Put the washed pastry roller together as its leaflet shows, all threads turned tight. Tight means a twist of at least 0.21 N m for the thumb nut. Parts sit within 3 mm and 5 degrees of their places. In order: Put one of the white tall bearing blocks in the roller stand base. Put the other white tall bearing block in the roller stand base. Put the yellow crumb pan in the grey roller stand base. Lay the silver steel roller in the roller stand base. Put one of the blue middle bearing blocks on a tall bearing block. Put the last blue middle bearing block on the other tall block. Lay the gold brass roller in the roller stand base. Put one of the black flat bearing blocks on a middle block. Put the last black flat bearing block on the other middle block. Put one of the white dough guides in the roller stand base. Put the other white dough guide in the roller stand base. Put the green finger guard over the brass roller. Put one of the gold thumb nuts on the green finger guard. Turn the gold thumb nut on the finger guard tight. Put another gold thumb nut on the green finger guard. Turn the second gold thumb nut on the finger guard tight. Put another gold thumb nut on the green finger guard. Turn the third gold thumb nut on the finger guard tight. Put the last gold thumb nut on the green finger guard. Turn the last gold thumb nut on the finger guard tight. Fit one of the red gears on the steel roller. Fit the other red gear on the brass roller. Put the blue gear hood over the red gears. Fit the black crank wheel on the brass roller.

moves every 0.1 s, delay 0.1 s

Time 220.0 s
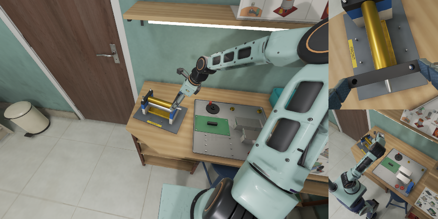C550 R516645383463592517541500591123e574531306

R500500500
hold
hold
R500501500
R500502500
R500503500501500501500
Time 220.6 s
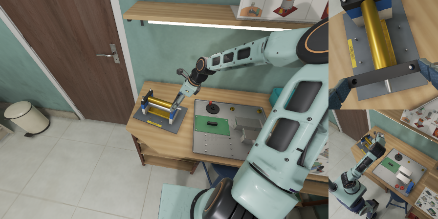C550 R516646383463592517541500591123e574532306

R500504499
R500505499
R500506500
R500505500
R500503500
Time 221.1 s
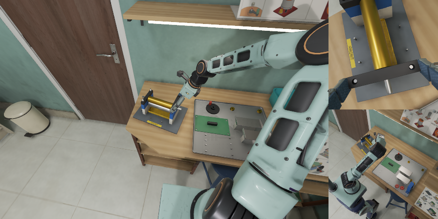C550 R516648382463591517541500591123e575533307

R500503500
hold
hold
R500501500
R500499500
R500497500
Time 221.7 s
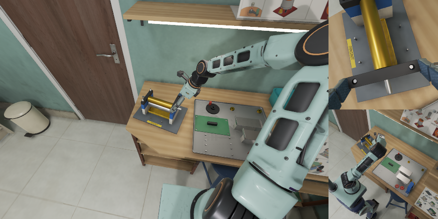C550 R516649383462591517541500591123e575533308

R500496500
hold
R500499500
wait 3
R500500499499500500500
R500502499
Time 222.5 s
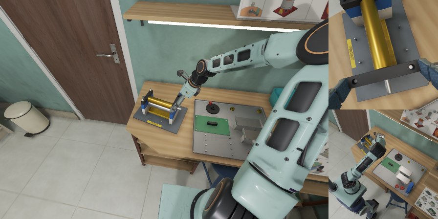C550 R516647382463591517541499591123e575532307

R500504500
R500505500
R500503500
hold
R500502500
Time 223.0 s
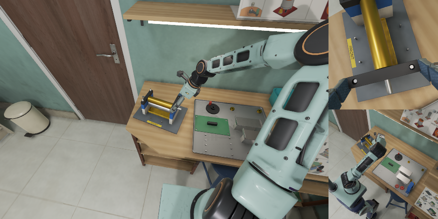C550 R516649382462591516541501591123e575533308

hold
hold
R500501500
R500499500
R500497500
R500496500
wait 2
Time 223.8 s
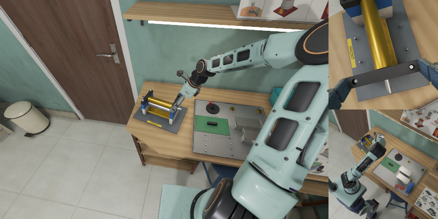C550 R516648382463591517541500591123e574533307

hold
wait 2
R500502500
R500504500
R500504500
R500503500
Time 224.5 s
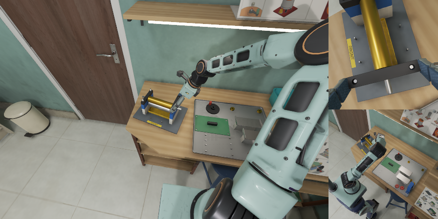C550 R516649382463591517541500591123e575533307

hold
hold
hold
R500504500
R500508500500500499500
R500510500
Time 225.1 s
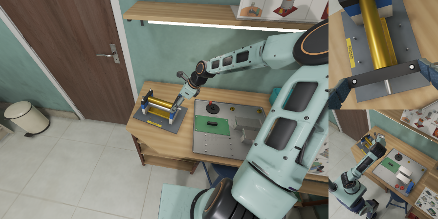C550 R516650382463591517541500591123e575534308

R500511499
R500509499501500500500
R500505500
hold
hold
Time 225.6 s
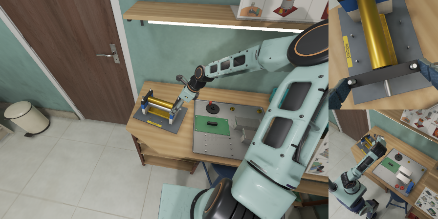C550 R516654382463591517541499591123e574536310

hold
R501501500500500500510
hold
hold
hold
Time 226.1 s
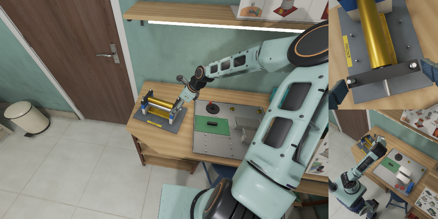C550 R516655382463591517541500591133e575536310

R499498500
R499496500
R500489500
R501480500
R505472498500499499500
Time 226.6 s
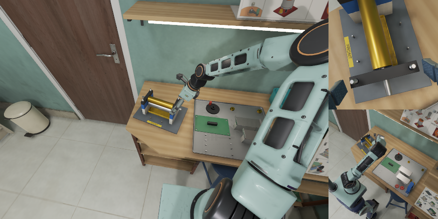C550 R516651382463591517541500591133e574534309

R512468495500499498500
R524470491499498497460
R536476486499497496460
R546485482499497495460
R551493480498497494460
